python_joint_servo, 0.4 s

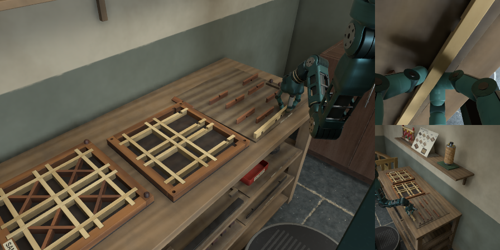R joints 52 9 112 32 -94 136, 354 -254 32, 0 0 -100, -100 -5 0, 7, tips 0 -22 153, 6 4 150, -6 4 150. Torso joints 656. Base. Camera -98 803 745, 57 -56 -60, -70 -71 0
arm.servo_j([0.902, 0.149, 1.963, 0.552, -1.646, 2.369])
arm.gripper.move(0.007)
arm.move_thumb(0.000, -0.022, 0.153)
arm.move_index(0.006, 0.004, 0.150)
arm.move_middle(-0.006, 0.004, 0.150)
torso.move(0.656)
base.move(0.000, 0.000, 0.000)

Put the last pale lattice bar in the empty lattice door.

arm.servo_j([0.902, 0.160, 1.985, 0.554, -1.674, 2.386])
arm.gripper.move(0.009)
arm.move_thumb(0.000, 0.001, 0.141)
arm.move_index(-0.016, -0.010, 0.132)
arm.move_middle(0.016, -0.010, 0.132)
